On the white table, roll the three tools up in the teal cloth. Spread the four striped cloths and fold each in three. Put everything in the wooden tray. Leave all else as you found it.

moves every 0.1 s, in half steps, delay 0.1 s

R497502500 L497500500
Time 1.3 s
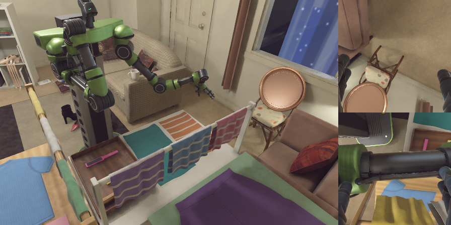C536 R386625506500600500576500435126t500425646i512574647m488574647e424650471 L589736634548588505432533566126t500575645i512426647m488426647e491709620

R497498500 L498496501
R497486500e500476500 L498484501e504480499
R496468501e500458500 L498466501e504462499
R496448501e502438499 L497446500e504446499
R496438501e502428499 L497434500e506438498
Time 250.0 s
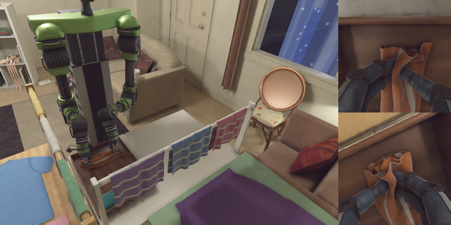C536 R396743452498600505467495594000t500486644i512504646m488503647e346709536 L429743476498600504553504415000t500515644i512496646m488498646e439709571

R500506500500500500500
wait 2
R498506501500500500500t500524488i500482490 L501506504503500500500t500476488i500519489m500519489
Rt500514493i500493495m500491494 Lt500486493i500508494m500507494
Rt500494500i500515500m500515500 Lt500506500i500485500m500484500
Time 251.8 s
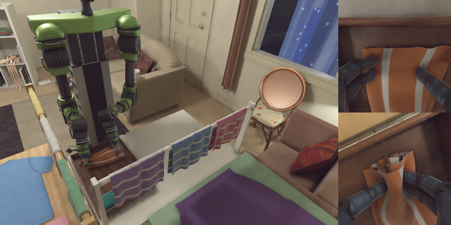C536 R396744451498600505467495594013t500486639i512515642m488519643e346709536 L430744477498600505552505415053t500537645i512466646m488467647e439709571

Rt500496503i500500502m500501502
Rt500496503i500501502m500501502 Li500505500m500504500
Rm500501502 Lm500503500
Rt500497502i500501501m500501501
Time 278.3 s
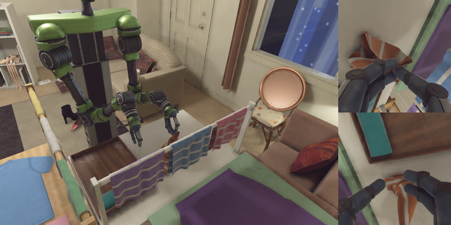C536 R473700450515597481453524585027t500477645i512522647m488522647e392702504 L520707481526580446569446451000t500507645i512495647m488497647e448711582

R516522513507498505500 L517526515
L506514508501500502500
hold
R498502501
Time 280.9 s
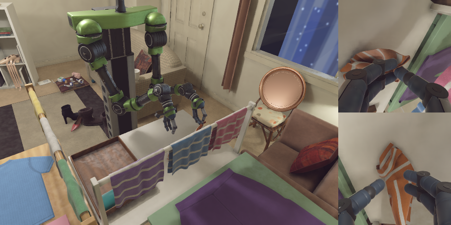C536 R515702482513598484452520585028t500477645i512522647m488522647e433701535 L562710513524581447570448451000t500507645i512496647m488497647e487711613

hold
R507510499501500502500 L500506503
R520520502502498503500 L504514505500498500500
R539534505505498503500 L512524508500496503500
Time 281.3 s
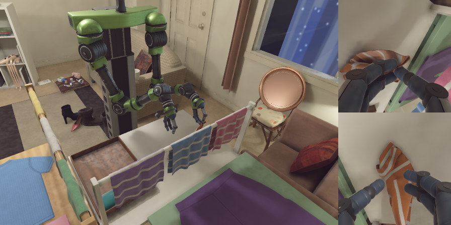C536 R515703482512598484452520585028t500477645i512522647m488522647e434701535 L562710513524581447570448451000t500507645i512496647m488497647e487711613

R553544506507496505500 L516532510499496506500
R562550504507496505500 L518536514499494506500
R566554506508496507500 L518538514
R566554506508496507500 L518538514500494503500
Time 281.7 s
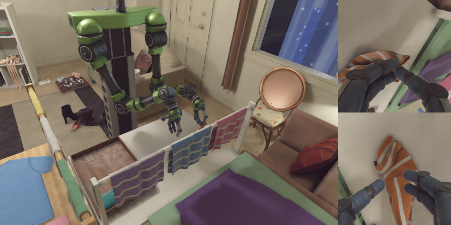C536 R523710483510599488450515585028t500477645i512522647m488522647e439698534 L565715515523582447572449453000t500507645i512496647m488497647e487711614

R566554506508496507500 L518538514500494503500
R565554505508494504500 L518538514499494506500
R565554505508494504500 L518538514499494506500
R565554505508496504500 L518538514499494506500
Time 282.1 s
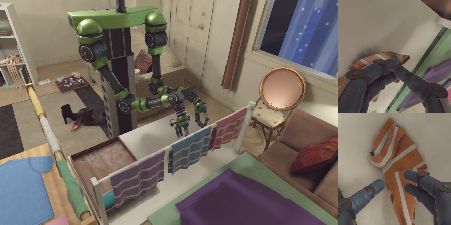C536 R533717484506599492448510585028t500477645i512522647m488522647e445695532 L568720516523582448575451455000t500507645i512496647m488497647e486711615

R566554506508496507500 L518538514501494504500
R566554506508496507500 L518538514500494503500
R563552506507496505500 L518538514500494503500
R555546505505496503500 L517532512500494503500
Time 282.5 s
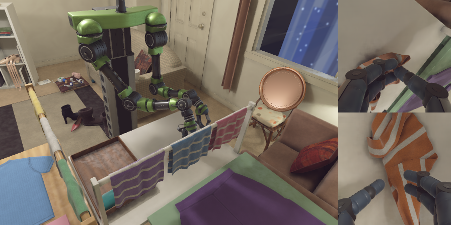C536 R545727485502600497445503583028t500477645i512522647m488522647e455686530 L571727519522583448578453458000t500507645i512496647m488497647e486711615

R544536504505496503500 L513526510500496503500
R525522503
hold
hold
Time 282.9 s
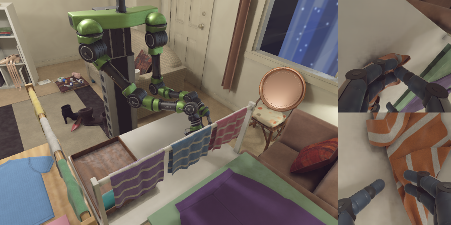C536 R552733485499600500443500582028t500477645i512522647m488522647e461681529 L574731520522583449579454460000t500507645i512496647m488497647e486711615

R497502500
hold
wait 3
L497500500
R497500500 L496500498
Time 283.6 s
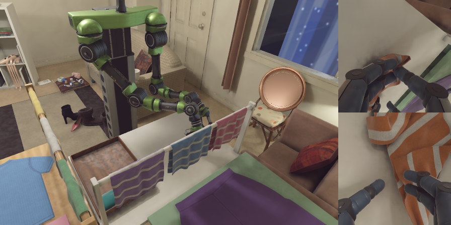C536 R552733485500600500443500582028t500477645i512522647m488522647e461681529 L574731520522583449579454460000t500507645i512496647m488497647e486711615

hold
hold
hold
R495508504500498500500
R495516509500496500500t500499500i500501500m500501500
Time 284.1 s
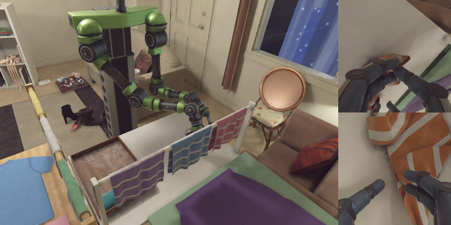C536 R552733485500600500443500582028t500477645i512522647m488522647e461681529 L574731520522583449579454460000t500507645i512496647m488497647e486711615

R494528518500492500500
R493536523500490500500i500501500m500501500
R491538525500488497500i500501500m500501500
R492538522500486497500
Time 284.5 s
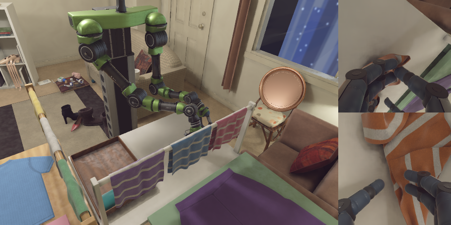C536 R552737488499600500440500580030t500476645i512523647m488523647e459683530 L574731520522583449579454460000t500507645i512496647m488497647e486711615

R492534516500488500500
R495530509500488500500
R497524505
R497524502
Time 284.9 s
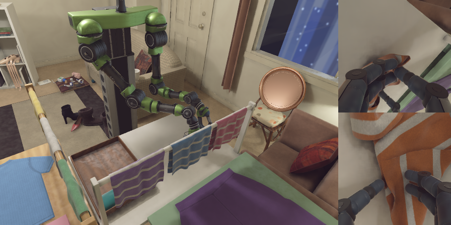C536 R551742490500600500435500576030t500476645i512523647m488523647e457685531 L574731520522583449579454460000t500507645i512496647m488497647e486711615

R498520501
R497516500
R499512498
hold
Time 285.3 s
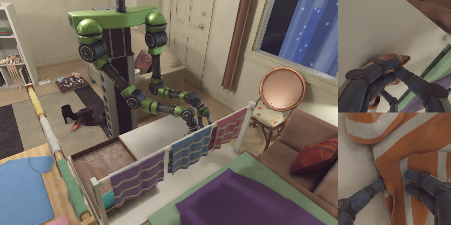C536 R551745491500600500434500575030t500476645i512523647m488523647e457685531 L574731520522583449579454460000t500507645i512496647m488497647e486711615

R497506500
hold
hold
Rt500505500i500495500m500495500
hold
